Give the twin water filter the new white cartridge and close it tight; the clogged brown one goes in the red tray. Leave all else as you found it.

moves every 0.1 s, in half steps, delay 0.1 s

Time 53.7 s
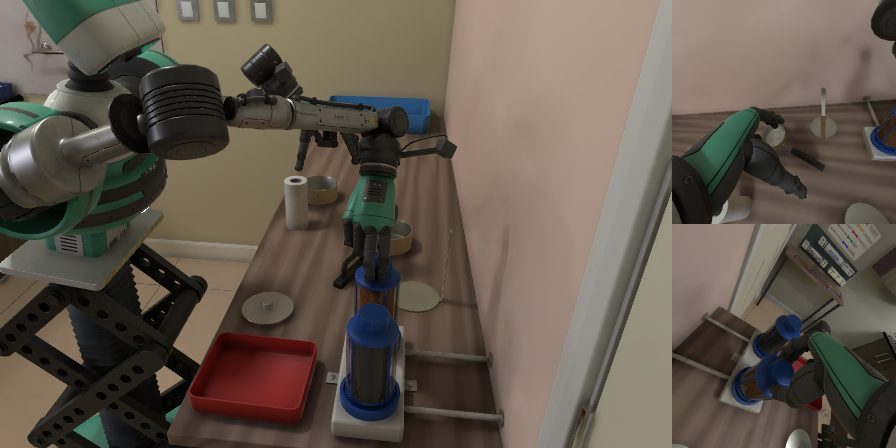C529 R517614426500600500489500401035t515522624i524572625m506572625r490540564l479539557e454547403 L496599494511594468405500468096t515512623i523394624m506394625r490460566l479461560e456596574

R500498500500396500500r500500497
R500498500500398500500m500489497r500500497l500500498
R500498500500398500500r500500497l500500498e449496421
R500498500500396500500
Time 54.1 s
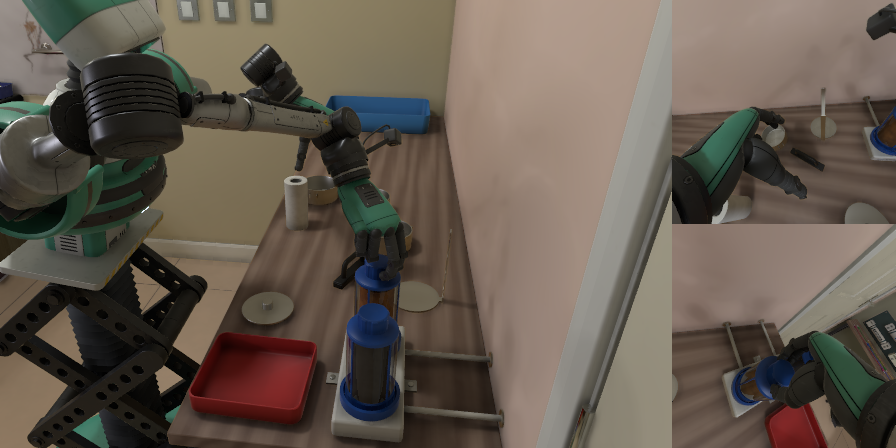C529 R517614426500600500562500422035t515522624i524571625m506572625r490540560l479540554e444542386 L496599494511594468405500468096t515512623i523394624m506394625r490460566l479461560e455596574

R500498500500396500500
R498498499500396500500r500501498l500501498e450530430
R498498499500400500500
R500498500500408500500
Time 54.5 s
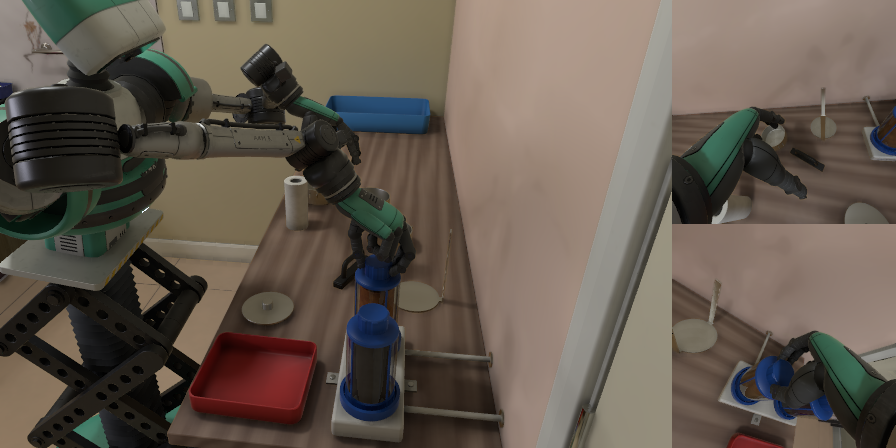C529 R517614426500600500599500488035t516522624i524571625m505571625r490540558l479540552e433545370 L497599494511594468405500468096t515512623i523394624m506394625r490460566l479461560e455596574

R501500498500414500500r499501499l500501499
R501500498501416498500e499562474
R501500498500416500500e512584481 Le500498500
R501500498500412503500r500502499e525590497
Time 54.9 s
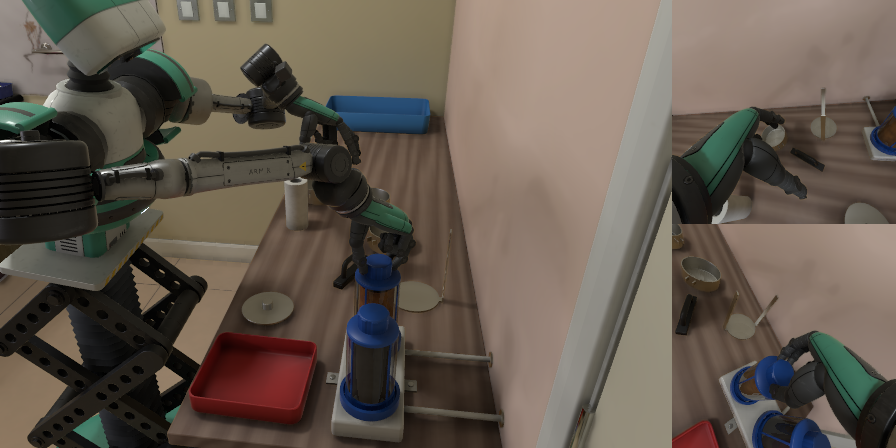C529 R516614426500600499585500553035t517522624i524571625m505571625r490541556l478542551e430556362 L496599494512594468405501468096t515512623i523394624m506394625r490460566l479461560e456596574

R501502498500404503500
R500502497500398503500
R498502499500396503500t498522494 L500500500
R500504500500396503500
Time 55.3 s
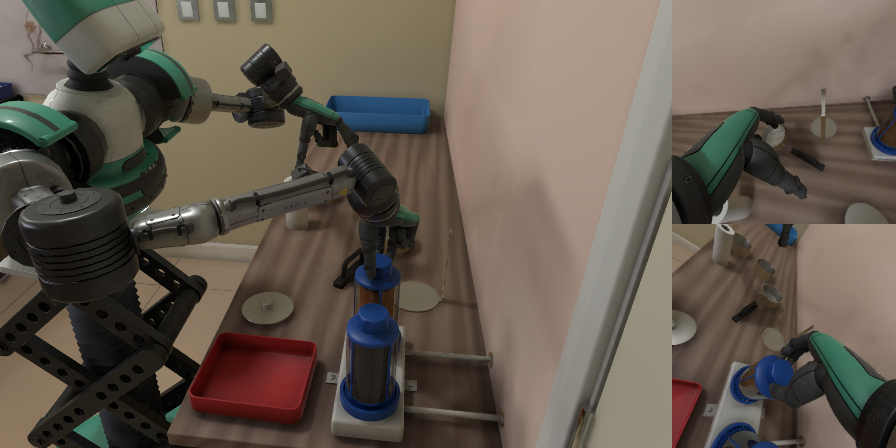C529 R517613426501600499531501595034t518522624i524572625m505571625r490543556l478542551e438570365 L496599494512594468405501468096t515512623i523394624m506394625r490460566l479461560e455596575

R498504499500396503500
R498504499499408504500e564492591
R497502500499446504500
hold
